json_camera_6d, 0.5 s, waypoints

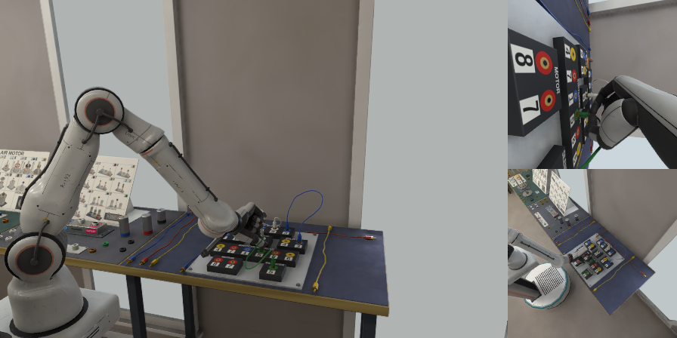R 36 245 1254, 72 55 42, -23 -38 90, 0, tips 25 58 152, 28 76 155, 9 63 93, -14 58 84, -30 57 76. Base. Camera 1477, -2 -97 -26
{"arm": {"position": [0.036, 0.245, 1.254], "rotation": [-0.651, 0.744, 0.151, -0.230, -0.382, 0.895], "gripper": 0.000, "thumb": [0.025, 0.058, 0.152], "index": [0.028, 0.076, 0.155], "middle": [0.009, 0.063, 0.093], "ring": [-0.014, 0.058, 0.084], "little": [-0.030, 0.057, 0.076]}, "base": [0.000, 0.000, 0.000]}

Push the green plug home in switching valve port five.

{"arm": {"position": [0.018, 0.193, 1.240], "rotation": [-0.664, 0.745, 0.055, -0.315, -0.346, 0.884], "gripper": 0.015, "thumb": [0.024, 0.041, 0.154], "index": [0.024, 0.090, 0.156], "middle": [0.009, 0.063, 0.104], "ring": [-0.014, 0.057, 0.093], "little": [-0.030, 0.057, 0.082]}, "base": [0.000, 0.000, 0.000]}
